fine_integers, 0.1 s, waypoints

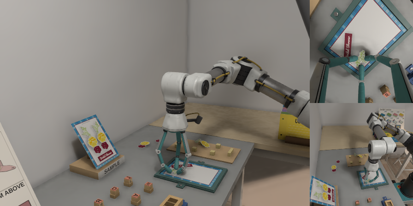R 580 91 21, 0 0 -100, -28 96 0, 20, tips 0 -17 199, 13 8 199, -14 9 199. Base. Camera 164 818 464, 55 -80 -24, -83 -56 -1
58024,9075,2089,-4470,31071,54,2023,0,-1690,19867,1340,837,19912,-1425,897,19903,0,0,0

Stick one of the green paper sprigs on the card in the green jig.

58019,9078,1894,-4468,31083,49,3689,0,-2568,19907,2204,1241,19913,-2133,1191,19960,-4,0,0
